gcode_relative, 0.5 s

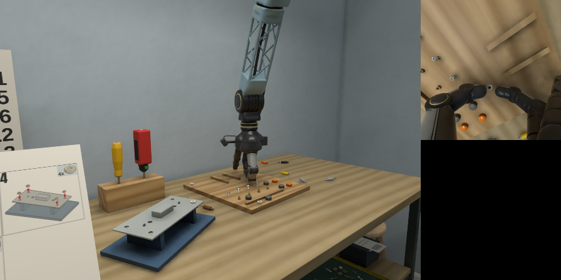R 635 -471 27, 0 0 -100, 50 -86 0, 15, tips 0 -20 158, 30 125 157, 0 18 161, -30 125 156. Camera 296 537 349, 43 -89 -17, -90 -43 -2

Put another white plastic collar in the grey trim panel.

G91 G1 X-0.2 Y-0.1 Z-3.9 A0.0 B0.0 C0.0 S9.8
M100 (thumb) 0.0 3.2 0.1
M100 (middle) 0.0 -3.7 0.1
